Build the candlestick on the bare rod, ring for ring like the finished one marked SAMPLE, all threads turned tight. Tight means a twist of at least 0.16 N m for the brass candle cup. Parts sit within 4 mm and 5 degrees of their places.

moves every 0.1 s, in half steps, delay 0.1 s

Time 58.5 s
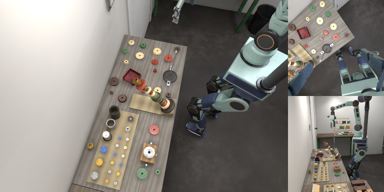C565 R542673433499600500558500581138e625586408

hold
B500501501
B499505504
B498509508
B497514512
B496518516
B496523519
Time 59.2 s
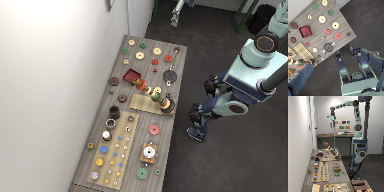C565 R540673427499600500556500583138e623586404

B495526522
B494529526
B493531528
B493534529
B492536530
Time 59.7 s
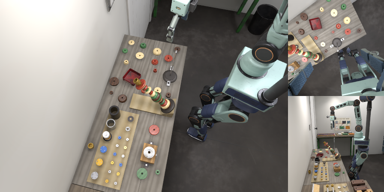C565 R532673404499600500549500587138e617586388

B492536532
B492536532
B492536532
B492536531
B493535530
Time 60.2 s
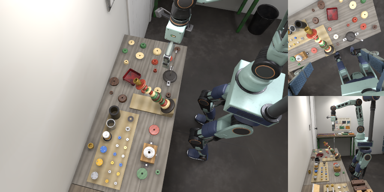C565 R524673371499600500538500593138e611586366

B493532528
B494530526
B494527524
B495523520
B496520517
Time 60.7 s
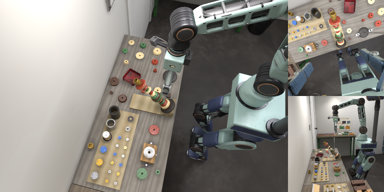C565 R521673344499600500529500596138e607586346

B497516514
B498511510
B499507506
hold
hold
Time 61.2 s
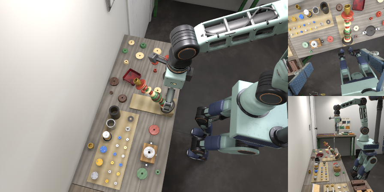C565 R520673329499600500523500597138e606586337

hold
hold
hold
R486500511
R471500525500500500488
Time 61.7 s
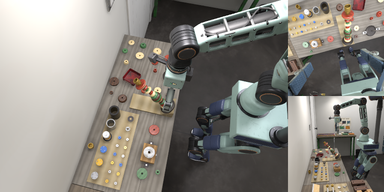C565 R520673329499600500523500597138e606586337

R449510542500500503500
R433522553501498504460
R422536559503498508460
R423544558503498510460
R428550557503498513468
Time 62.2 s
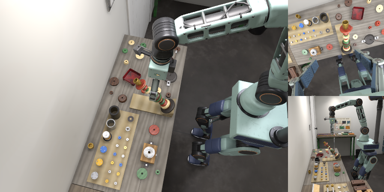C565 R505678340497600501522500597106e594589343

R432552562504498515500
R434556562502496516500
R437556565502496516500
R441558567504496518500
R444560567505496519500
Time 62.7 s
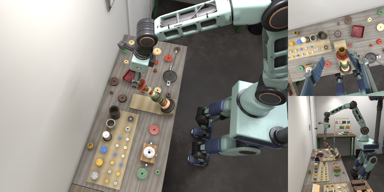C565 R486692357485599502520501598074e580596352

R450564565504496518500
R451568564504496518500
R452574561504496518500
R453576557504496518500
R457582555502498519500
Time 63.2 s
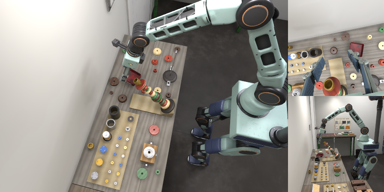C565 R472711375470595504516500599074e571605361

R459584548502498519500
R461588544504496518500
R461592541504496518500
R461596538502498516500
R463594534503498513500
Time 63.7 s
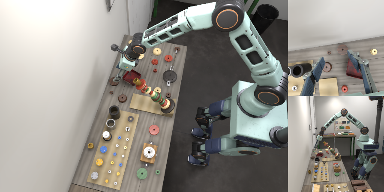C565 R461732387457590505513500599074e560619372

R467594529501498512500
R473590524501498512500
R484572515502498509500
R492548506
R497522502
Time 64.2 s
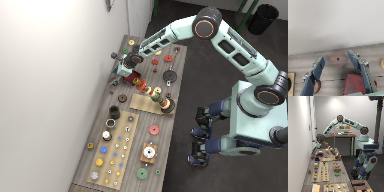C565 R452759395448585505510500599074e552639380

hold
hold
hold
R500502500
R500506500
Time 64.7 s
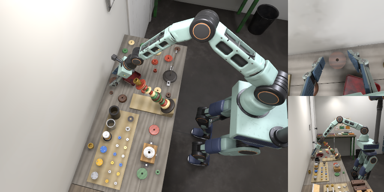C565 R452762395447585506510500599074e551641380

R500510500
R501510502498500501500
R501512502
R500512500
R499510498
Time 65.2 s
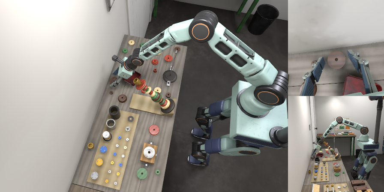C565 R452764396447585505510501599074e551643381

R500508500
R500508500
R500508500
R500508500
R500508500
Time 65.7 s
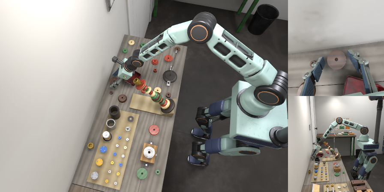C565 R452766396447584505510501599074e550645381

R502508499
R502506499
R500500500
hold
hold
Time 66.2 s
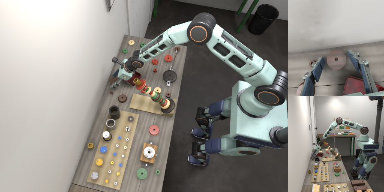C565 R452767396447584505510500599074e550645381

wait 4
R501500502500500500471
hold
hold
hold
R500502497500500500500
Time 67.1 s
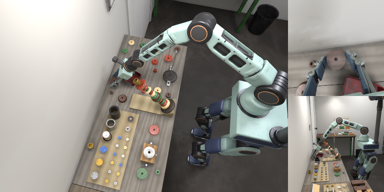C565 R452767396447584505511500599058e550645381

hold
R499500498
R499486498
R502466499
R510438500500496500500
